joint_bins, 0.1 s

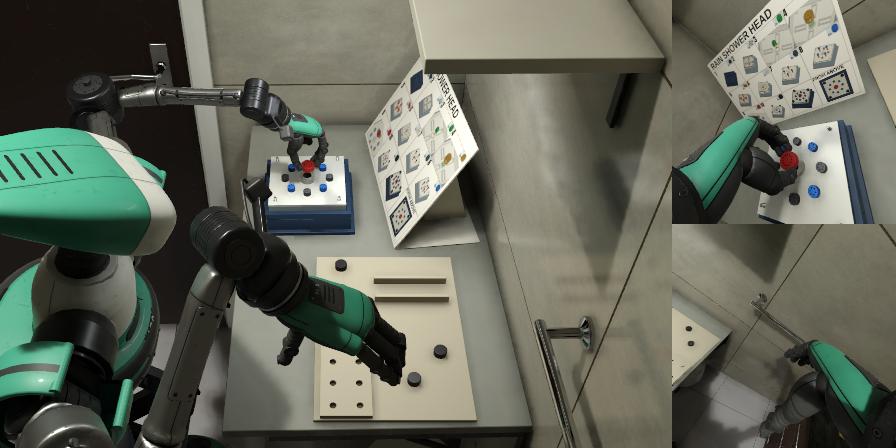R joints 137 52 -64 87 -91 116 -145, 439 -272 485, 0 0 -100, 100 0 0, 96, tips 15 -12 123, 21 106 124, 4 106 125, -13 107 122, -28 104 102. L joints 94 116 -77 126 71 -66 44, 384 504 135, 1 1 -100, -88 -48 -2, 23, tips 15 -27 124, 24 -65 125, 6 -65 125, -10 -43 56, -22 -42 51. Torso joints 206. Base. Camera 427 -762 1154, 1 72 -69, 100 -1 1

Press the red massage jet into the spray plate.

128 128 128 128 128 128 128 255 128 128 128 128 128 128 128 128 128 128 128 128 128 128 128 127 129 126 128 127 131 129 22 128 128 128 128 128 128 128 128 128 128 128 128 128 128 128 128 128 128 128
